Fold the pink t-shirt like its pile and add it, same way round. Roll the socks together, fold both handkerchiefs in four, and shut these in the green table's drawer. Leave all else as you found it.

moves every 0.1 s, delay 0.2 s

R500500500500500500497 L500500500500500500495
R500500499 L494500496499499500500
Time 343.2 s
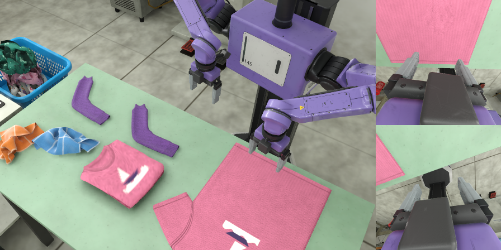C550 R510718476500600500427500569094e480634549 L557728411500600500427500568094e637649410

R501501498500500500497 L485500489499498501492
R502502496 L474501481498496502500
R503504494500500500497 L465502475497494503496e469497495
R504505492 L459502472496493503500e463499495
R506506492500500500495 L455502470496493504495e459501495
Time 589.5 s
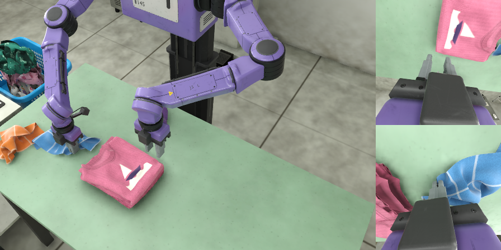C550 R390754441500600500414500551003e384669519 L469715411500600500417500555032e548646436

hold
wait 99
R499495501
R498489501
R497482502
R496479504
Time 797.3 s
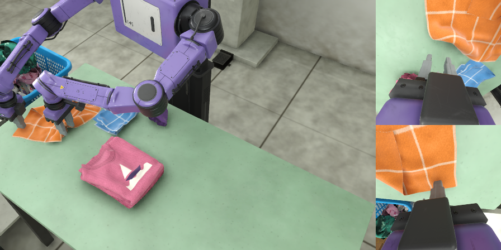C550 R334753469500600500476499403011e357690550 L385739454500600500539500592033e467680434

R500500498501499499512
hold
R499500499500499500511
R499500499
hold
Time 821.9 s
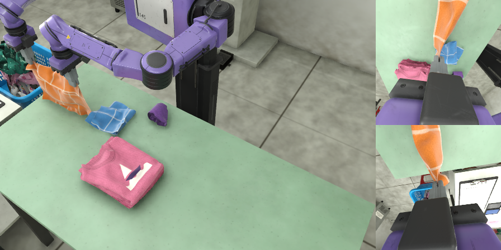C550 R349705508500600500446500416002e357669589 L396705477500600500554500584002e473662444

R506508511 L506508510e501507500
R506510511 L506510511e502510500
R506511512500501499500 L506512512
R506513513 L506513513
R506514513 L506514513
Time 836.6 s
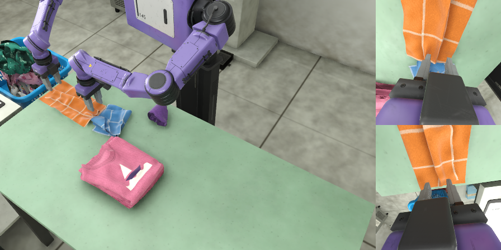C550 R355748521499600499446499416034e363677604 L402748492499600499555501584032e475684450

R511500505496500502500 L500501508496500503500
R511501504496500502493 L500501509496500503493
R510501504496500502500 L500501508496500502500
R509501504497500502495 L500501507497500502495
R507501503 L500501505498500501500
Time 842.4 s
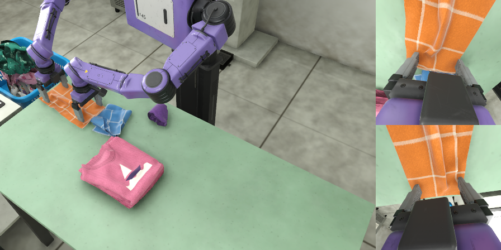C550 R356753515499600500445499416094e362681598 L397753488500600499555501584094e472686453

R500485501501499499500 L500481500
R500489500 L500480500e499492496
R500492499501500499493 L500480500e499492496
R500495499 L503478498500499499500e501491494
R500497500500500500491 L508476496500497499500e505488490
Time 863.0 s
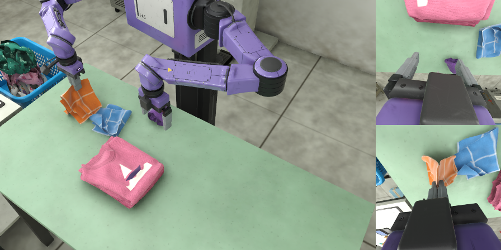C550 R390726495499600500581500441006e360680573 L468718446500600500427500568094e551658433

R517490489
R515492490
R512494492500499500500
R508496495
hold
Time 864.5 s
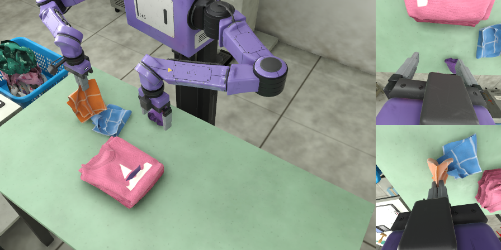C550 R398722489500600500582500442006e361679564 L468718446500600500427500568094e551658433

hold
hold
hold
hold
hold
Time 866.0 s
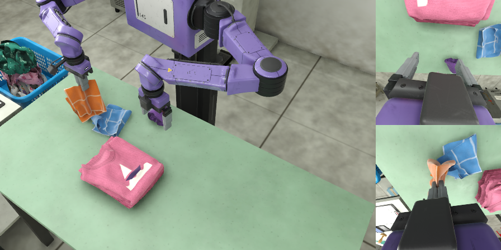C550 R398721489500600500582500442006e361679564 L468718446500600500427500568094e551658433

hold
hold
hold
hold
hold
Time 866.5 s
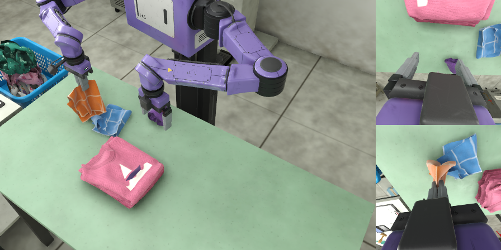C550 R398722489500600500582500442006e361679564 L468718446500600500427500568094e551658433

hold
hold
hold
hold
hold
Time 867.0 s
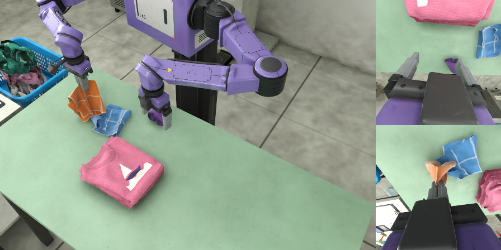C550 R398722489500600500582500442006e361679564 L468718446500600500427500568094e551658433

hold
hold
hold
hold
hold
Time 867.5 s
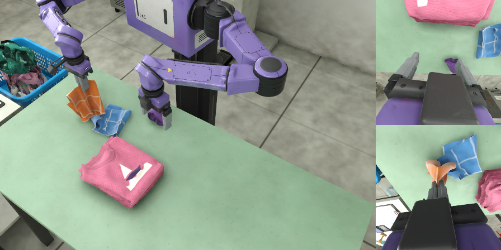C550 R398722489500600500582500442006e361679564 L468718446500600500427500568094e551658433

hold
hold
hold
hold
hold
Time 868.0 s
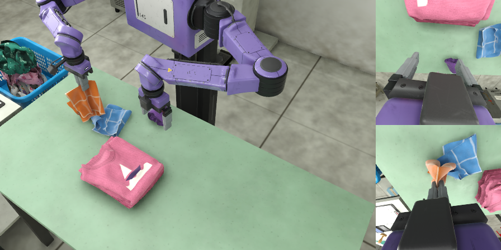C550 R398722489500600500582500442006e361679564 L468718446500600500427500568094e551658433

hold
hold
hold
hold
hold
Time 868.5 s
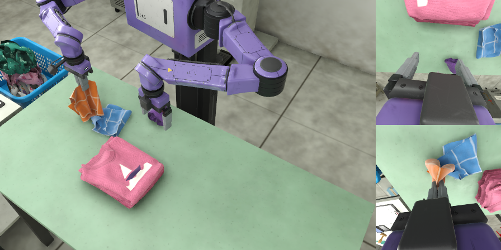C550 R398722489500600500582500442006e361679564 L468718446500600500427500568094e551658433

hold
hold
hold
hold
hold
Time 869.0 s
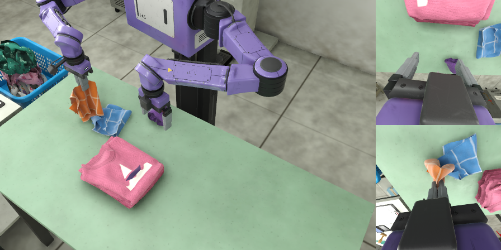C550 R398722489500600500582500442006e361679564 L468718446500600500427500568094e551658433

hold
hold
hold
hold
hold
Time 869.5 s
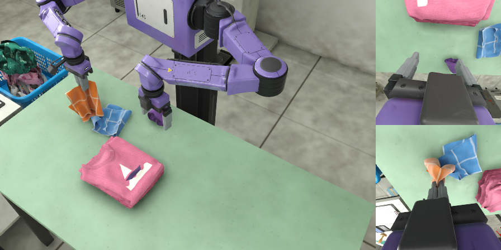C550 R398722489500600500582500442006e361679564 L468718446500600500427500568094e551658433

hold
hold
hold
hold
hold
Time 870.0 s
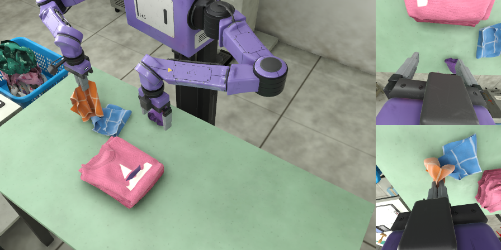C550 R398722489500600500582500442006e361679564 L468718446500600500427500568094e551658433

hold
hold
hold
hold
hold
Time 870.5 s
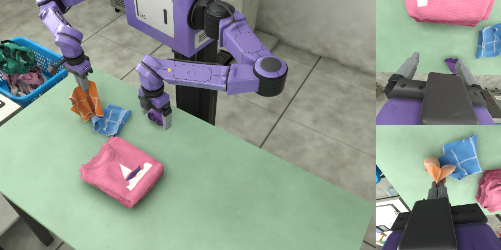C550 R398722489500600500582500442006e361679564 L468718446500600500427500568094e551658433

R497503502499500498500
R494506504498500497500
R490509506497500496500
R487511508496500495500
R486513509496500495500e501513526
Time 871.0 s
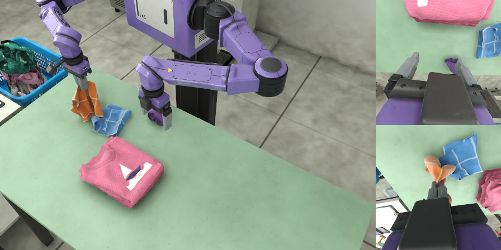C550 R396723490503600498581497442006e361680567 L468718445500600500427500568094e551658433

R485513509496500494500
R486514509496500494500
R486514509496500494500
R487515509496500495500
R486515509496500495500
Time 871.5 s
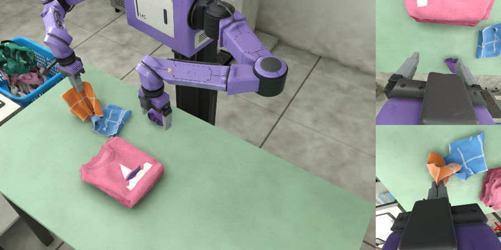C550 R390729494512599492581486443006e362685579 L468718446500600500427500568094e551658433

R486515508496500495500
R485516509496500494500e505506521
R486516509496499494500
R486517509497499495500
R486516509496499495500
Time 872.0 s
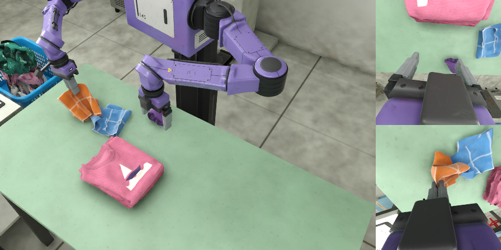C550 R383736498520597486579475444006e363687589 L468718446500600500427500568094e551658433

R487516508496500495500e500494516
R486516510497499495500e499492514
R487515508497499495500e500495511
R488513507497499495500
R490513507497499495500
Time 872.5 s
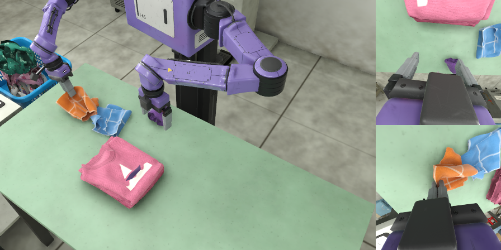C550 R377744502529594481577466447006e364686596 L468718446500600500427500568094e551658433

R490512506497500496500
R490513506496500495500e500495507
R490512506496500496500
R490511506496499496500
R492509505497499497500
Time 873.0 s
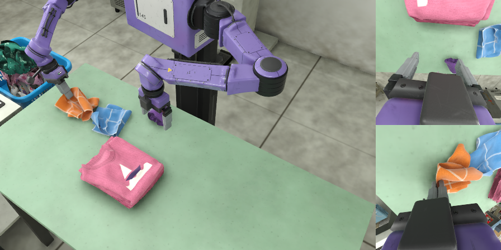C550 R373749505535591477575458449006e364685600 L468718446500600500427500568094e551658433

R493507504498499497500
hold
hold
hold
hold
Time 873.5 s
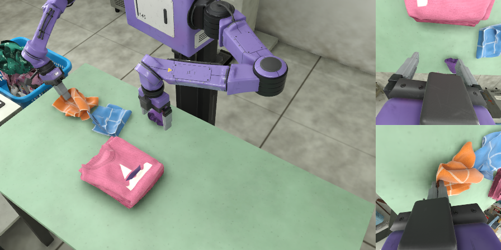C550 R370752506539588474574453452006e365685601 L468718446500600500427500568094e551658433

hold
hold
hold
hold
hold
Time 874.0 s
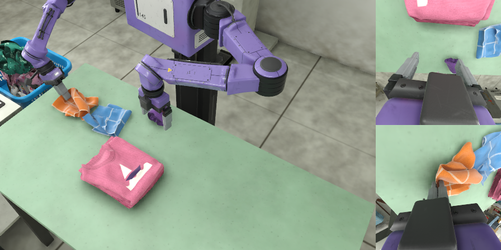C550 R370752506539588474574453452006e365685601 L468718446500600500427500568094e551658433

hold
hold
hold
hold
hold
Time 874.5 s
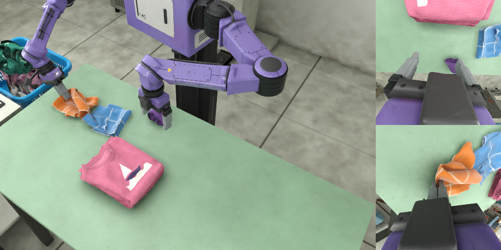C550 R370752506539588474574453452006e365685601 L468718446500600500427500568094e551658433

hold
hold
hold
hold
hold
hold
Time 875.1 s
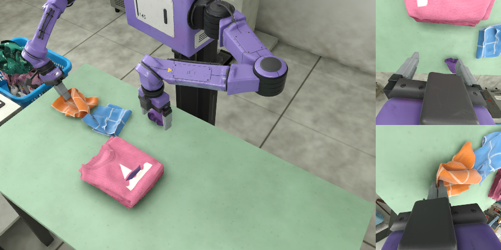C550 R370752506539588474574453452006e365685601 L468718446500600500427500568094e551658433

hold
hold
hold
hold
hold
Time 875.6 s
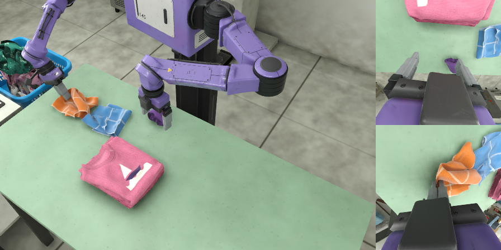C550 R370752506539588474574453452006e365685601 L468718446500600500427500568094e551658433

hold
hold
hold
hold
hold
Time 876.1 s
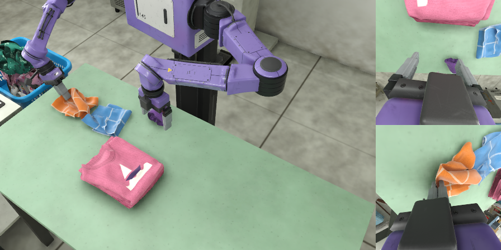C550 R370752506539588474574453452006e365685601 L468718446500600500427500568094e551658433

hold
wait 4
R501499500500500501500
R502496499501500502500
R503494498502500503500
R503492498503501503500
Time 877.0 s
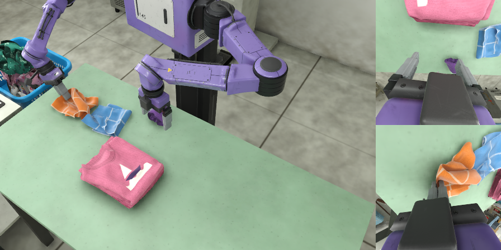C550 R370752506539589474574454452006e365685601 L468718446500600500427500568094e551658433

R505491497503501503500
R504489497503501504500
R505489496503500504500
R506488496503501505500
R507488496504501505500
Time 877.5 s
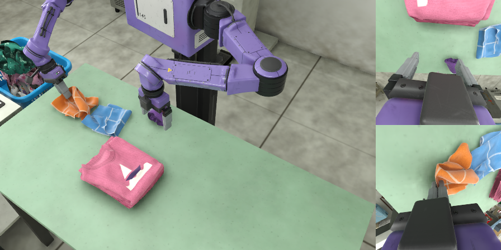C550 R372748505533592478576460449006e364683599 L468718446500600500427500568094e551658433

R507487495504501505500
R507487495504501505500
R507488495504501505500
R507488495504501505500
R507488495504501505500e498501489
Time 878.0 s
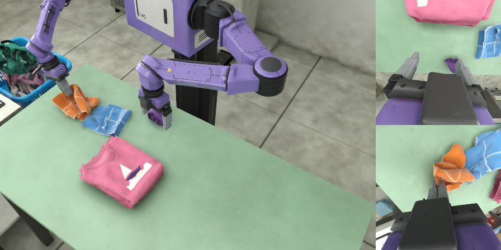C550 R375743503526595483578469446006e362682596 L468718446500600500427500568094e551658433

R508487494504502506500e498501488
R509486494504503506500e498501486
R510486493505504507500
R511486493506504507500
R511485492506505507500
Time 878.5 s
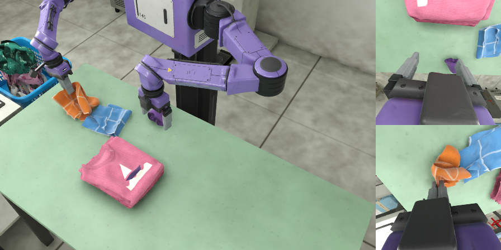C550 R378737501517598488578479441006e361682590 L468718446500600500427500568094e551658433

R511485492506505507500
R511485492505506507500
R510486492505506507500
R510487493504507505500
R510488493503507504500
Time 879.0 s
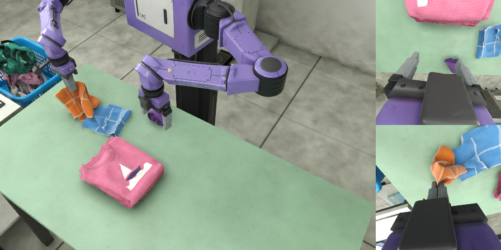C550 R383730497505600496575493434006e359679580 L468718446500600500427500568094e551658433

R509489493502508503500
R508491494502508502500
R508492494501509501500e500496489
R507493494501511500500e501498489
R507493494500513500500
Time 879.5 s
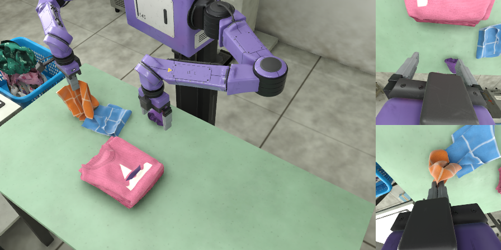C550 R387725494500600500566500425006e359676572 L468718446500600500427500568094e551658433

R507493494500515500500
R507493495500517500500
R507494494500518500500
R507494494500520500500
R506494494500521499500e500495493
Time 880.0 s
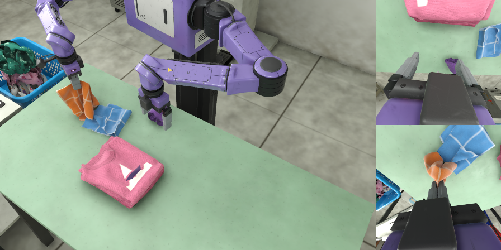C550 R391722491500600500548500412006e359673568 L468718446500600500427500568094e551658433

R506495495500522499500e500496494
R505495495500522500500e500495494
R505495496500522500500e500493494
R505496496500522500500e500493494
R504497496500522500500e500494495
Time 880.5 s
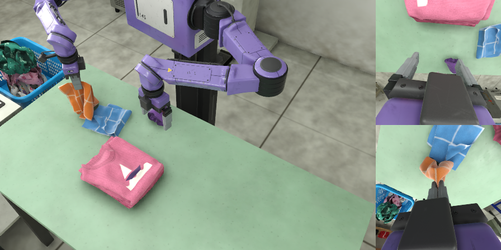C550 R393720489500600500517500401006e359670565 L468718446500600500427500568094e551658433

R503497497500522500500
R502497497500521500500
R502498498500520500500
R501498498500520500500
R501498499500520500500e500496498
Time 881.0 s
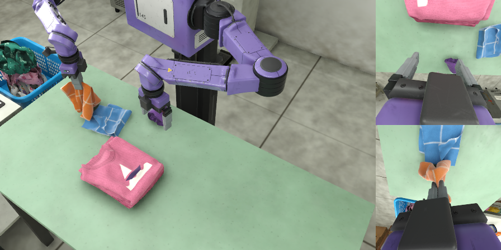C550 R395719487500600500482500402006e359667563 L468718446500600500427500568094e551658433

R500499499500521500500
R500499499500521500500
R500499499500519500500
R500499499500515500500
R500499499500510500500
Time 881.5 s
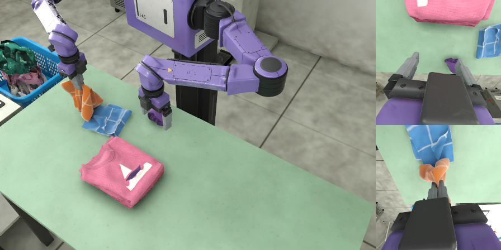C550 R395718486500600500452500412006e359664562 L468718446500600500427500568094e551658433

R500499499
hold
hold
hold
hold
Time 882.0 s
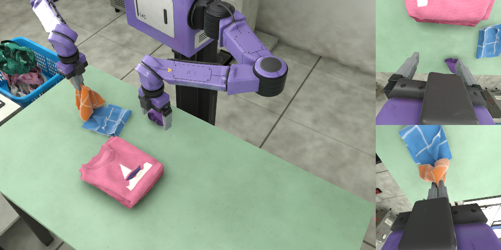C550 R395718486500600500442500419006e359663562 L468718446500600500427500568094e551658433

hold
hold
hold
hold
hold
